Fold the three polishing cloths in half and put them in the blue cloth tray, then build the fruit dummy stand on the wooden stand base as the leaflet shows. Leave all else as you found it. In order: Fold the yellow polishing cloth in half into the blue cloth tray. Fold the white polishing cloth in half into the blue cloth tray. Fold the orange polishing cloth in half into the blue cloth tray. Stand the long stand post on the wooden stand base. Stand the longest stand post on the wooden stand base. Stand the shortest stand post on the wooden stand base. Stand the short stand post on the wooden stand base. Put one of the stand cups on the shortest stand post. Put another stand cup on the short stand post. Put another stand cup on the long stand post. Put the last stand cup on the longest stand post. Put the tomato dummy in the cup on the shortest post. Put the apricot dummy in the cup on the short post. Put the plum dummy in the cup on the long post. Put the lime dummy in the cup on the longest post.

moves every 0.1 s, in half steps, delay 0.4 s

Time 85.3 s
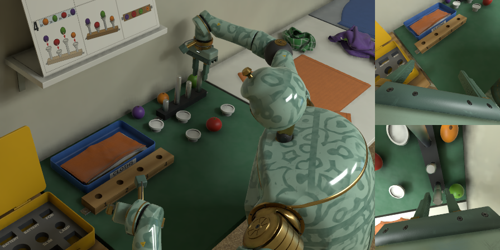C538 R527772676500600500425500566035e586719634 L481762492483567572597525499109e507754388

R500498500500500500477
hold
hold
hold
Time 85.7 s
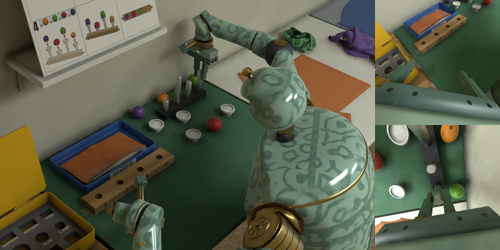C538 R527772676500600500425500566023e587719634 L481762492483567572597525499109e507754388

R501492499e501492501
R501486499e500490500
R500478500
R500474500
R500466500
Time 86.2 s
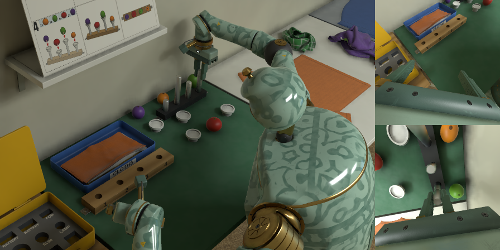C538 R527772676500600500425500566019e586719634 L481762492483567572597525499109e507754388

R502462496
R504458486
R505456472
R504458459
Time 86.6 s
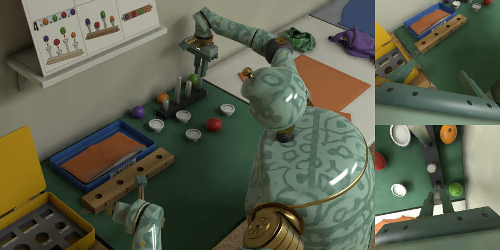C538 R527768676500600500425500566019e586718634 L481762492483567572597525499109e508754388

R502462448
R500470436
R496476426
R494484417
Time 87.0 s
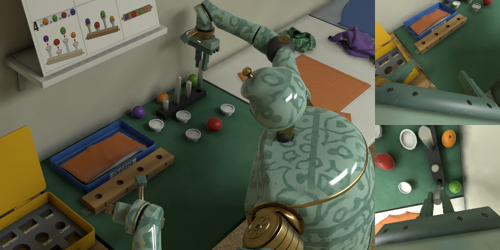C538 R528760673500600500425500566019e588716634 L481762492483567572597525499109e508754388

R492488413
R491494412
R490496410
R484496410
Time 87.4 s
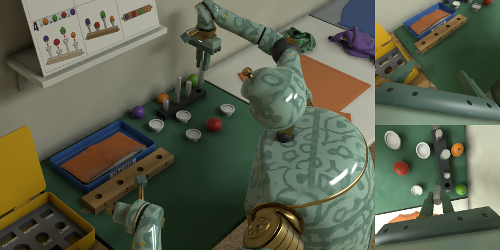C538 R527753661500600501425499566019e593717634 L481762492483567572597525499109e508754388

R480498411
R474498413
R471498416e469480498
R465498416e459476496
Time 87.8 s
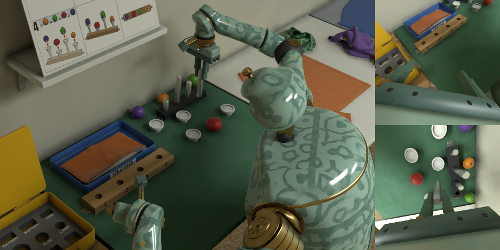C538 R525752642500600501425499566019e594718634 L481762492483567572597525499109e507754388

R461498417e451472496
R458500420
R458498420
R460500418
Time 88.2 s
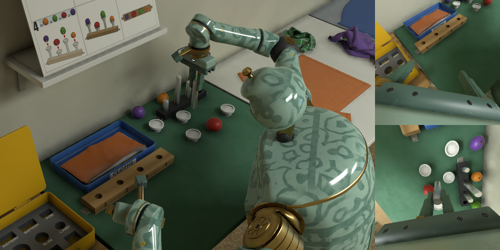C538 R520751624500600501425500566019e589715634 L481762492483567572597525499109e508754388

R457500418
R457500418
R458500420
R457500421
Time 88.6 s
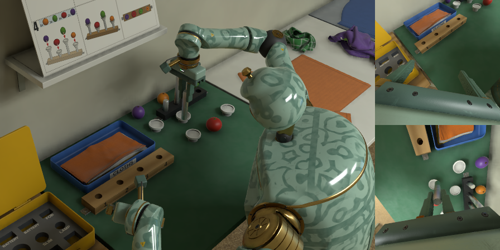C538 R512751607500600501425500566019e578710633 L481762492483567572597525499109e507754388

R452500422
R448502423
R446502425
R445502426
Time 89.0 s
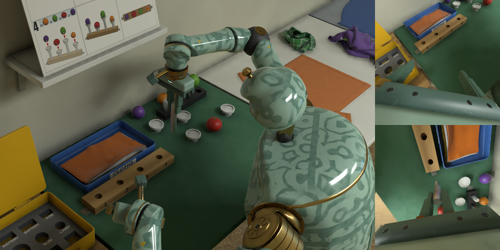C538 R503751591500600501425500566019e563706629 L481762492483567572597525499109e507754388

R442502429
R440504430
R440504430
R442504431500500503500
